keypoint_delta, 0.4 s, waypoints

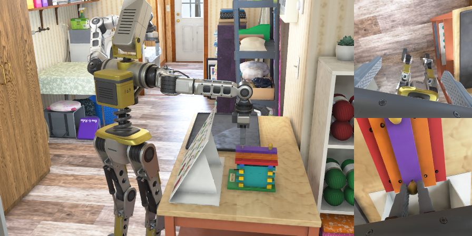R 250 612 1431, 0 100 0, -17 0 -99, 17. L -174 393 2257, 0 100 0, 82 0 -57, 110. Base. Camera 797, -1 34 94, 100 3 0

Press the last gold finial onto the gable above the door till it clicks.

R500512500496501484502501517 L500500500
